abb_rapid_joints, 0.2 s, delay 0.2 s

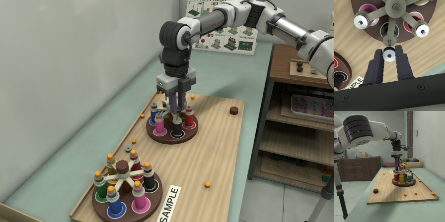R joints 34 104 -85 108 -75 91 -81, 677 175 136, 0 0 -100, -42 -91 0, 20. Torso joints 523. Base. Camera 406 742 576, 39 -71 -58, -89 -45 -5
MoveAbsJ [33.6,104.3,-84.6,107.5,-74.6,90.5,-80.8], vmax, fine, tool0;
g_MoveTo 19.8;
Set_torso [522.9];
Set_base [0.0,0.0,0.0];

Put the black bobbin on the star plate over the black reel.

MoveAbsJ [33.9,104.0,-85.0,107.2,-75.2,90.3,-81.5], vmax, fine, tool0;
g_MoveTo 0.0;
Set_base [0.2,0.1,0.0];
